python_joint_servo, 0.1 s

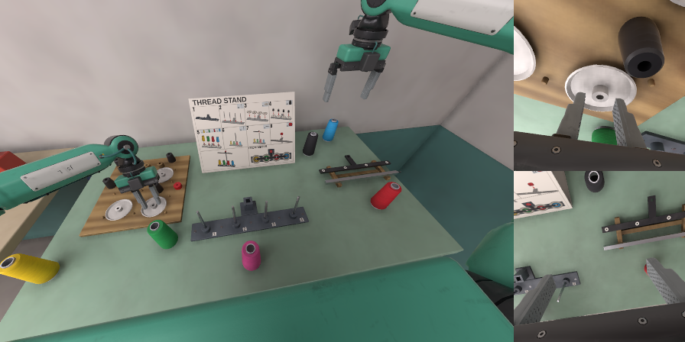R joints 131 52 -116 92 114 -97 36, 585 -351 1102, 0 0 -100, 0 -100 0, 110. L joints 80 55 -92 97 -75 94 -122, 510 302 801, -42 -12 -90, 26 -96 1, 34. Torso joints 535. Base. Camera 133 -13 1324, 66 -11 -74, -16 -99 0
right.servo_j([2.283, 0.901, -2.019, 1.605, 1.995, -1.690, 0.631])
right.gripper.move(0.110)
left.servo_j([1.394, 0.952, -1.597, 1.699, -1.314, 1.644, -2.136])
left.gripper.move(0.034)
torso.move(0.535)
base.move(0.000, 0.000, 0.000)

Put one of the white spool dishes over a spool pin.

left.servo_j([1.380, 0.949, -1.600, 1.694, -1.324, 1.630, -2.142])
